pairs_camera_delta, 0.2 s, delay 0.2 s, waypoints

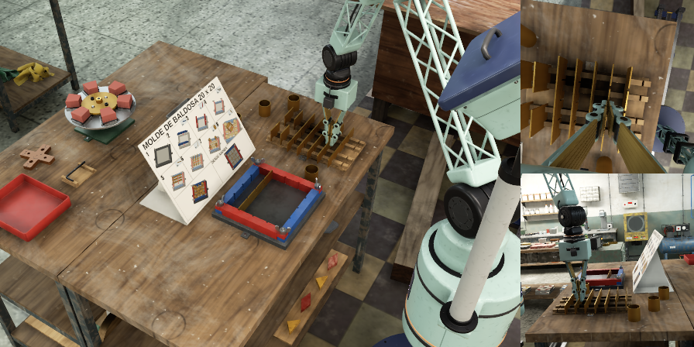R 251 -124 2124, 0 73 68, 85 35 -38, 2. Base. Camera 1403, 0 -73 -68

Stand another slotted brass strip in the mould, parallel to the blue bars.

position x=+0 y=-7 z=-7 rotation rx=-0.3 ry=-0.2 rz=+0.3 grip=-2 | base forward=+0 left=-1 turn_left=+0.0
